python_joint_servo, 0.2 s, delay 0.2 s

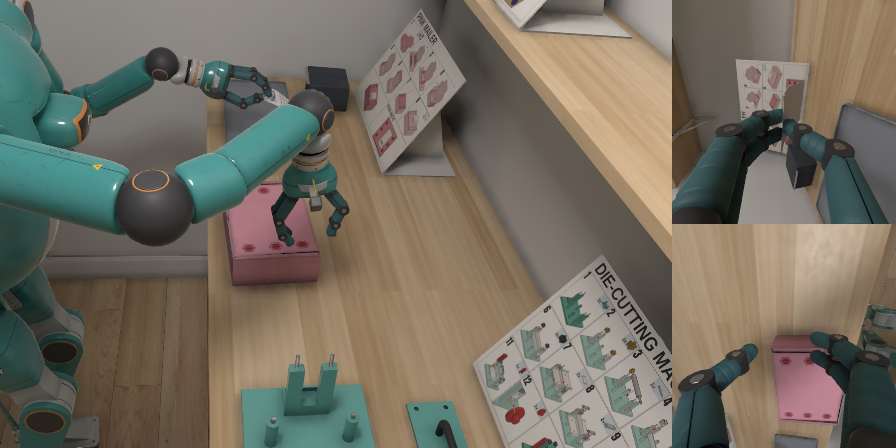R joints 92 55 -67 83 88 -90 -134, 566 -199 993, 10 0 -99, -99 -3 -10, 58, tips 0 -38 145, 12 37 146, -12 37 147. L joints 14 28 4 129 12 -55 19, 538 303 989, 97 -4 -25, -25 0 -97, 0, tips 0 6 144, 12 -6 146, -12 -6 146. Torso joints 472. Base. Camera 353 -1071 1723, 22 75 -62, 97 -18 13
right.servo_j([1.602, 0.958, -1.165, 1.440, 1.537, -1.573, -2.344])
right.gripper.move(0.058)
right.move_thumb(0.000, -0.038, 0.145)
right.move_index(0.012, 0.037, 0.146)
right.move_middle(-0.012, 0.037, 0.147)
left.servo_j([0.247, 0.492, 0.066, 2.245, 0.215, -0.964, 0.340])
left.gripper.move(0.000)
left.move_thumb(0.000, 0.006, 0.144)
left.move_index(0.012, -0.006, 0.146)
left.move_middle(-0.012, -0.006, 0.146)
torso.move(0.472)
base.move(0.000, 0.000, 0.000)

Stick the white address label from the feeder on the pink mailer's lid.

right.servo_j([1.604, 0.936, -1.169, 1.393, 1.529, -1.568, -2.369])
right.move_thumb(0.000, -0.039, 0.145)
right.move_index(0.012, 0.038, 0.146)
right.move_middle(-0.012, 0.038, 0.147)
left.servo_j([0.336, 0.232, -0.169, 2.279, -0.163, -1.112, 0.375])
left.move_thumb(0.000, -0.012, 0.135)
left.move_index(0.012, 0.011, 0.138)
left.move_middle(-0.012, 0.011, 0.137)
